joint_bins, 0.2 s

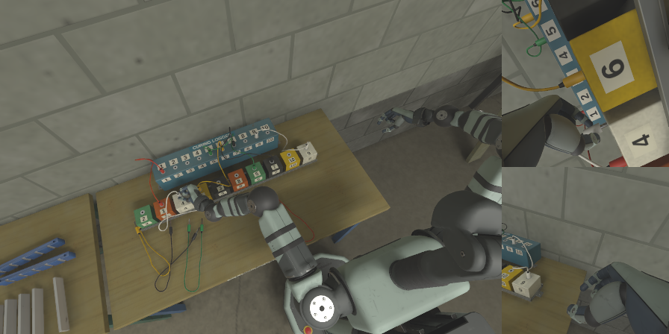R joints 159 17 -34 109 -45 -16 6, 506 -306 1074, 7 57 -82, 99 -14 -1, 15, tips 13 20 104, 12 59 106, 6 36 62, -8 34 55. L joints 106 2 -29 86 15 46 -24, 624 510 901, 35 84 -41, -94 31 -17, 5, tips 11 -27 104, 13 -51 106, 6 -38 53, -8 -36 47. Torso joints 704. Base. Camera 116 325 1915, 45 -12 -89, -37 -93 -6

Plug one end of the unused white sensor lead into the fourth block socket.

128 128 128 128 128 128 128 48 128 128 128 128 128 128 128 128 128 128 128 128 138 124 110 130 89 105 116 16 128 129 128 128 127 128 128 128 128 128 128 128 128 128 128 128
